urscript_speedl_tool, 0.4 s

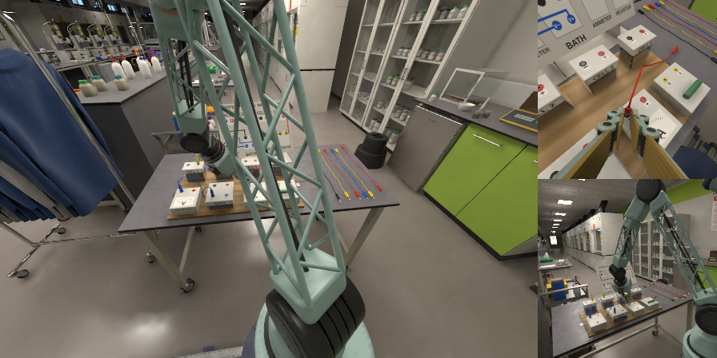R -113 539 651, 35 86 38, 74 0 -68, 12. Base. Camera 645, 0 63 78, 100 0 0

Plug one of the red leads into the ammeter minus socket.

speedl(in_tool([-0.018, 0.000, 0.030, 0.00, 0.00, 0.00]), a=5)
rq_move(255)
set_base([0.000, 0.000, 0.000])
